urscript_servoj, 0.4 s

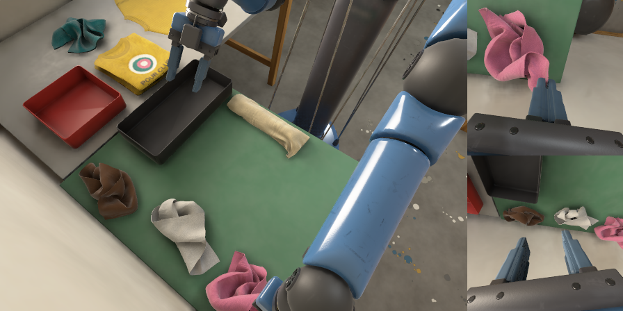R joints -8 -2 134 -4 -97 -14, 491 -177 1064, 57 0 -82, -28 94 -19, 50. L joints 3 55 22 2 -65 -7, 745 239 920, 21 -2 -98, 6 100 0, 3. Torso joints 763. Base. Camera 763 158 1503, -38 -28 -88, -60 80 1
servoj([-0.1340, -0.0333, 2.3355, -0.0736, -1.6990, -0.2487]) # right
rq_move(119) # right
servoj([0.0440, 0.9577, 0.3807, 0.0275, -1.1276, -0.1165]) # left
rq_move(248) # left
set_torso([0.763])
set_base([0.000, 0.000, 0.0000])

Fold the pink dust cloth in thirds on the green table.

servoj([-0.1343, -0.0336, 2.3366, -0.0739, -1.6995, -0.2486]) # right
servoj([0.0434, 0.7784, 0.7844, 0.0418, -1.3021, -0.1117]) # left
rq_move(245) # left
set_base([0.000, 0.000, 0.0001])
